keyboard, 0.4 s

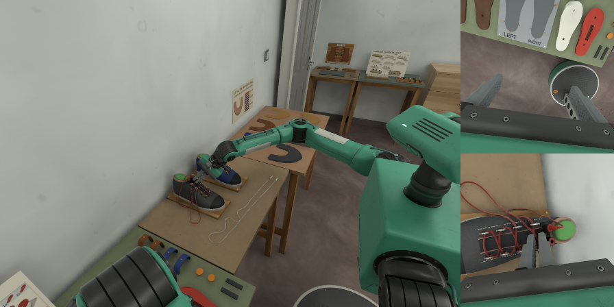R -168 685 845, -70 72 -2, -68 -65 33, 5. L -102 450 118, 0 100 0, 41 0 91, 110. Base. Camera 817, -1 54 84, 100 2 0

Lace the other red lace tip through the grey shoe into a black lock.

R> a2 f4 w2 i9 e9 l5 x5
